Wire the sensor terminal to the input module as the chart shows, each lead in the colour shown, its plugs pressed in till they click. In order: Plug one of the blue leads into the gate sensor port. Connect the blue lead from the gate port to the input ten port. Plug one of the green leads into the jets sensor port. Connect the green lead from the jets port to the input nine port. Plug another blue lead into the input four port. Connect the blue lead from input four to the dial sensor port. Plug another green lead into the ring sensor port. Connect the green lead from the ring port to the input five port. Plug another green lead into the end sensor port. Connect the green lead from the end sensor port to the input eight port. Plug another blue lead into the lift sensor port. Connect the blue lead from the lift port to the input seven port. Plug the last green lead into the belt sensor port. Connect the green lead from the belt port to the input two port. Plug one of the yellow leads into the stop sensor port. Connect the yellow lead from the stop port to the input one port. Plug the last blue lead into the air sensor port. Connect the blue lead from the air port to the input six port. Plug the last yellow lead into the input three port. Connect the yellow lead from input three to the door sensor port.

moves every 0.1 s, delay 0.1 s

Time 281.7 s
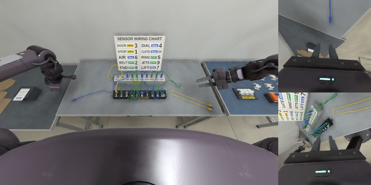C560 R589616332435573522553564445029e630548241 L360636333446584496519508402029e376545273 E500560

L479539494491507504500
L491540494496503502500
L502534496
L505520497
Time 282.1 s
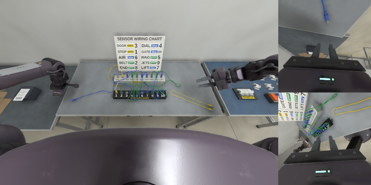C560 R589616332435573522554564445029e631548241 L355651332443582493513500401029e379550278 E500560

L503507498
hold
hold
hold
hold
